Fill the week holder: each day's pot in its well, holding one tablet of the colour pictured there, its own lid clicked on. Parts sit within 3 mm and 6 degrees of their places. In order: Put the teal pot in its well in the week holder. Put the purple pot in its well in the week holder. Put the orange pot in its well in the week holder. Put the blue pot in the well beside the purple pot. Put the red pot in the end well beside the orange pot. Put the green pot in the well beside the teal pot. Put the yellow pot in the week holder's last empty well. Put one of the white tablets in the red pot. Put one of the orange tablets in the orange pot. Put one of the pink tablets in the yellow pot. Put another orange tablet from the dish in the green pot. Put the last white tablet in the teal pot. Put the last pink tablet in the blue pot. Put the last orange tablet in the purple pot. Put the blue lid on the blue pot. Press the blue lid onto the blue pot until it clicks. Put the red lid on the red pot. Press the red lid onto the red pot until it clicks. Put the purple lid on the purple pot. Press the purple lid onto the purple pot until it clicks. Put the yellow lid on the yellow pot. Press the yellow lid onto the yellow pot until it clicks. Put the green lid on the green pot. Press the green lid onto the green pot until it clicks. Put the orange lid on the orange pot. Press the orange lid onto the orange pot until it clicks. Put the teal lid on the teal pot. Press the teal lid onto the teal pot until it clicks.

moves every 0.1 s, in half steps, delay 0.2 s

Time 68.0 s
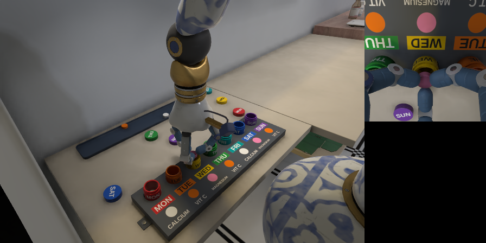C534 R499590342500600500403500477014t500485632i513507632m487507632e535460313

Rt500494500i506504500m494504500
hold
hold
R491490508501488502500
R481482519503476501500
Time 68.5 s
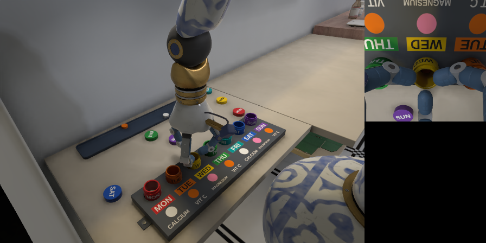C534 R500591342500600500403500477026t500479632i518510632m482510632e535460313

R461482536503470501500
R443486552503466501500
R432492561504464500500
R430494565504462500500e463534528
R428498566506462501500
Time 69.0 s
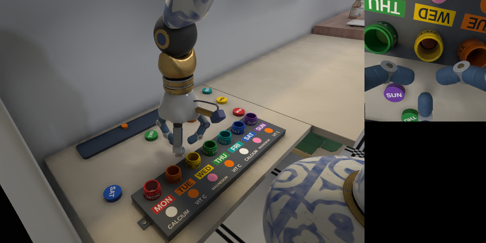C534 R492587349499600502409500458028t500478632i519511632m481511632e533462316

R427500567506462501500
R427504567504462502500
R428506566504460502500
R428510566507460503500
R429514563507462503500
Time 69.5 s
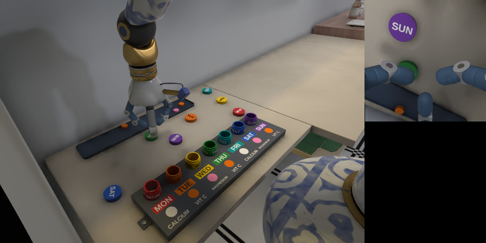C534 R472587367498600505430502429028t500478632i519511632m481511632e524473326

R431518562504464502500
R437520558504466502500
R450520545505468504500
R467516530505472504500
R483510515504484502500
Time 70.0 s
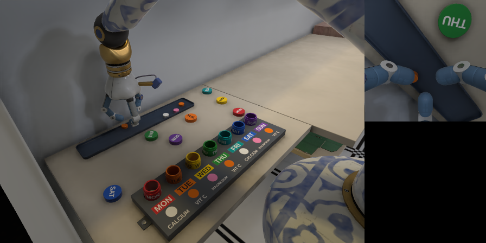C534 R453591384495600506458504409028t500478632i519511632m481511632e515490338

hold
hold
hold
R500498500500500500500
R500500500
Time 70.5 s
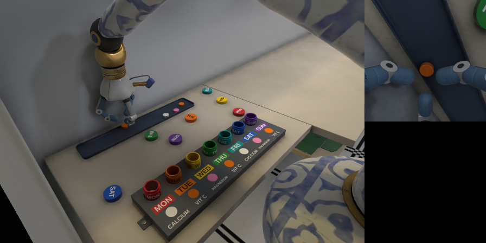C534 R449594388493599508470505405028t500478632i519511632m481511632e514496341

R500510500
R500520500
R500528500
R500528500t500503500i498499500m502499500
R500520500t500505500i496498500m504498500
